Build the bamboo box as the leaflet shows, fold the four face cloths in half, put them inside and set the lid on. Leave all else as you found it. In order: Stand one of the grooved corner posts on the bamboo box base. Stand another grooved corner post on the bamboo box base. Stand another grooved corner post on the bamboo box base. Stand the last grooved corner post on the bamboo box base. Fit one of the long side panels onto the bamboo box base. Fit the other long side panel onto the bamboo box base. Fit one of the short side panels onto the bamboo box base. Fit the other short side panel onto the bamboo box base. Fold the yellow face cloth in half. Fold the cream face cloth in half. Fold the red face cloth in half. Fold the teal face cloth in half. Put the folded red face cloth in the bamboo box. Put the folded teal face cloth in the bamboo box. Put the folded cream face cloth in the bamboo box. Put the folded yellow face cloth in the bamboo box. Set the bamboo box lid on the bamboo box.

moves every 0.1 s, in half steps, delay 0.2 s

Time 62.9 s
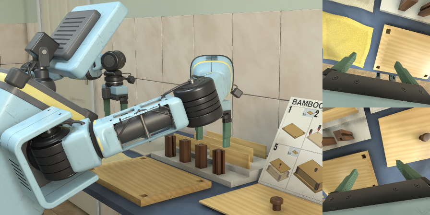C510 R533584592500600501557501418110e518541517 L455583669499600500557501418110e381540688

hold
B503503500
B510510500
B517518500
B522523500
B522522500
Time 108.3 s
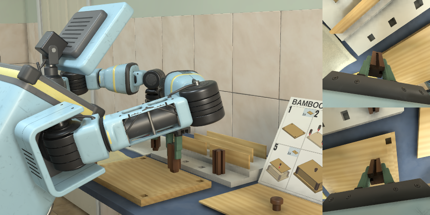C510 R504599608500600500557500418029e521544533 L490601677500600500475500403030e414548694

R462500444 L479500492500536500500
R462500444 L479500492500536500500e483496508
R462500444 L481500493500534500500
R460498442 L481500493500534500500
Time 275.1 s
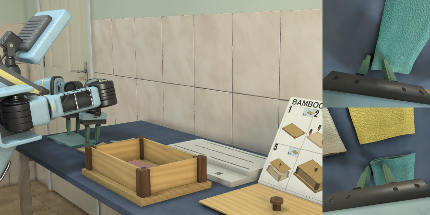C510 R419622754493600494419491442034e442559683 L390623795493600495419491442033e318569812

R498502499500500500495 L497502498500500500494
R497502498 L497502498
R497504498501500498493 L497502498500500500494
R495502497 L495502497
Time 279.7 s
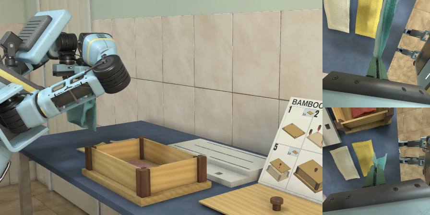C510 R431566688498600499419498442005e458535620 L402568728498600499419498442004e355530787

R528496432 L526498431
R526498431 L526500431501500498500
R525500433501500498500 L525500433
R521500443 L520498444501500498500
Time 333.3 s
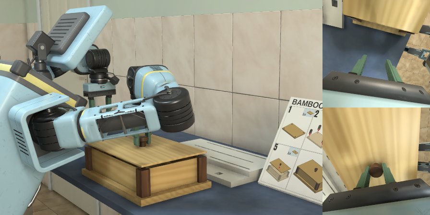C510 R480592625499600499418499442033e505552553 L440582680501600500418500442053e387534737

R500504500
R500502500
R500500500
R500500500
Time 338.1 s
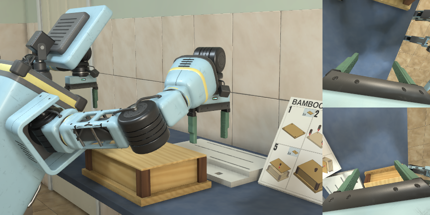C510 R528576567499600498418499442100e486554513 L420577701500600500418500442098e360539747

hold
hold
hold
hold
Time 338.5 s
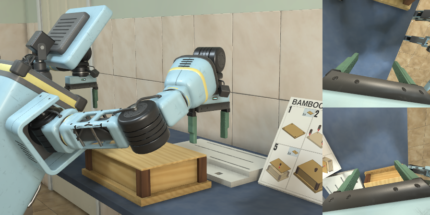C510 R528576567499600498418499442100e486554513 L420577701500600500418500442098e360539747

hold
hold
hold
hold
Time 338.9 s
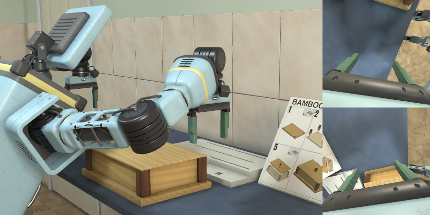C510 R528576567499600498418499442100e486554513 L420577701500600500418500442098e360539747

done
